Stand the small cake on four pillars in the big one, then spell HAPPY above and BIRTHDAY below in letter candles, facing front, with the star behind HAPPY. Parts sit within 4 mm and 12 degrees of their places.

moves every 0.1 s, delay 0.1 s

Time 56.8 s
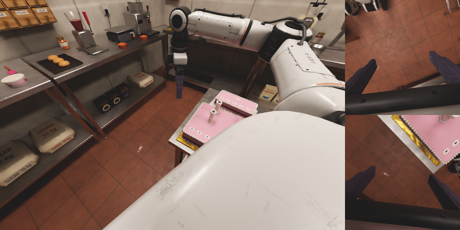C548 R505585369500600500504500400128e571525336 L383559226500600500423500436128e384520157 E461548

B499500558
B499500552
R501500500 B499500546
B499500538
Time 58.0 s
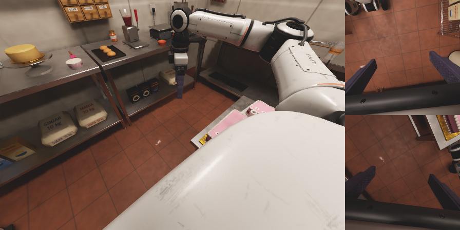C548 R505585369500600500504500400128e571525336 L383559227500600500423500436128e385520156 E461548

B515499453
L500500501 B518499444
R501500501 B520499437
B522499431
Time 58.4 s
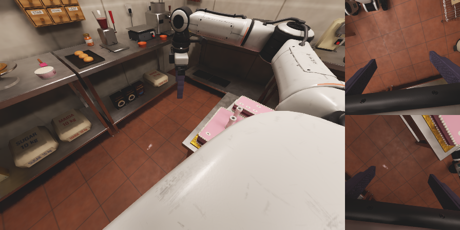C548 R506585369500600500504500400128e572525335 L383559227500600500423500436128e384520158 E461548

L500500501 B523498427
B523498424
B524498423
R501500499 B524498423
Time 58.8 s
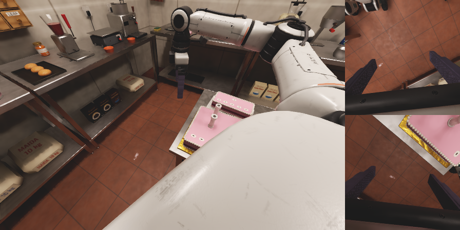C548 R506585369500600500504500400128e572525335 L383559227500600500423500436128e383520158 E461548

B523498424
B522499428
R500500500 B521499433
L500500499 B519499439
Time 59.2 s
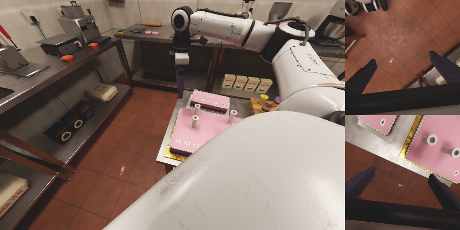C548 R506585369500600500504500400128e573525335 L383559227500600500423500436128e383520158 E461548

B517499446
B514499455
B511500464
R499499500 L500500499 B508500474
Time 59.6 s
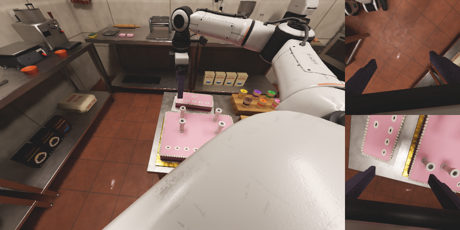C548 R506585368500600500504500400128e573525335 L383559227500600500423500436128e383520158 E461548

B505500485
R498500499 L500500498
R499500499
hold
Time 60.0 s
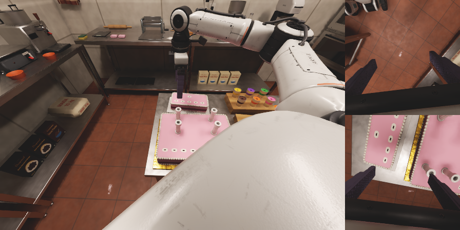C548 R505585368500600500504500400128e572525335 L383559227500600500423500436128e383520158 E461548

hold
hold
R505508505500501500500
R510516511500502500500
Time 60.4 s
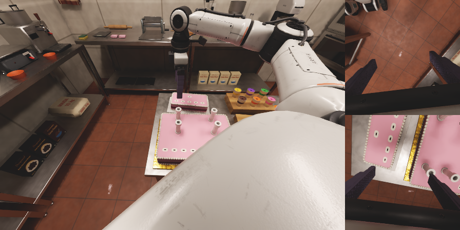C548 R506586369500600500503500400128e572526335 L383559227500600500423500436128e384520158 E461548

R515524516500504500500
R518529519500507500500
R521533522500508500500
R523536525500507500500
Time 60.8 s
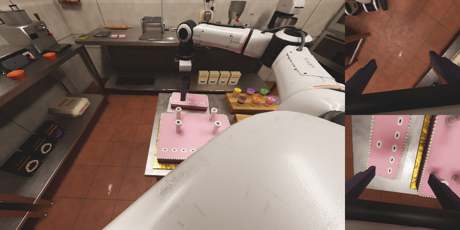C548 R514598378500600499494499400128e575530335 L383559227500600500423500436128e384520157 E461548

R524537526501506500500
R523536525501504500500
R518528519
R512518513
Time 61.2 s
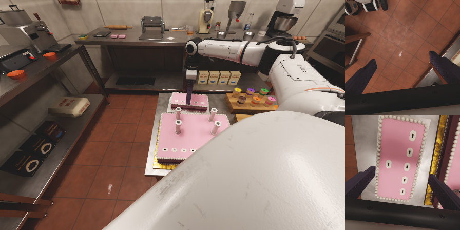C548 R523612387500600499488499401128e575535335 L383559227500600500423500436128e384520157 E461548

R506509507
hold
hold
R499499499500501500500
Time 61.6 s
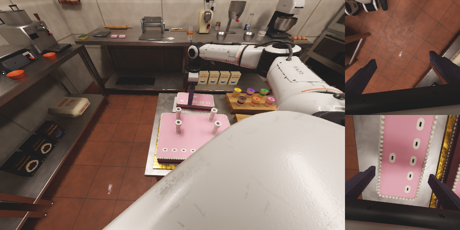C548 R525616390500600500488500401128e575536335 L383559227500600500423500436128e384520157 E461548

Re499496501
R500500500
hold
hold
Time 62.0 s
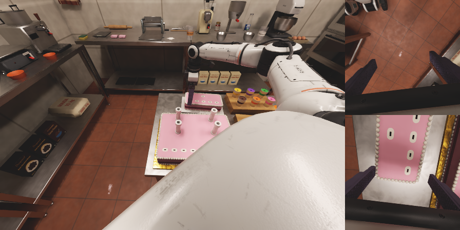C548 R525616390500600500487500401128e574535335 L383559227500600500423500436128e384520157 E461548

R508500500
R518500500
R527500501500499500500
R532500501
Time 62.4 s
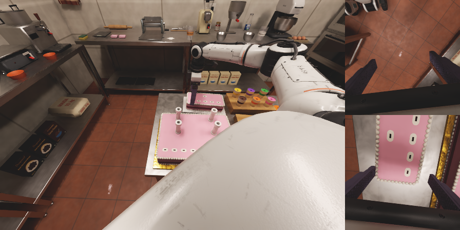C548 R532616390500600500488500401128e579536333 L383559227500600500423500436128e384520157 E461548

R534500501
R533500501
R527500501
R519500501
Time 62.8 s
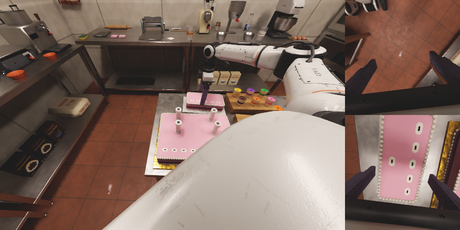C548 R544616390500600500488500401128e586536330 L383559227500600500423500436128e384520157 E461548

R510500501
R503500500
R500500500500499500500
hold
